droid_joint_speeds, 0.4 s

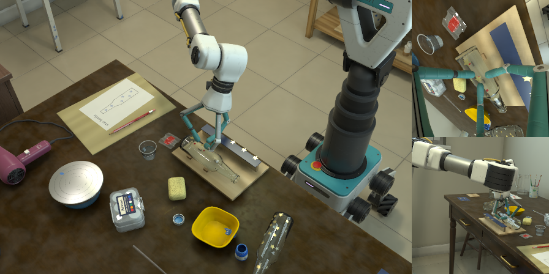R joints 84 56 -84 116 -120 78 123, 567 -192 45, 40 -1 -92, -44 88 -20, 23, tips 0 -19 167, 15 9 167, -15 9 167. Torso joints 262. Camera 1181 463 1087, -47 -48 -74, -70 72 -3

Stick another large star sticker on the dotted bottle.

[0.03, -0.12, 0.03, 0.02, 0.30, 0.26, 0.07, 0.86, 0.000, 0.002, 0.000, 0.000, 0.000, 0.000, 0.000, 0.000, 0.000, 0.000]
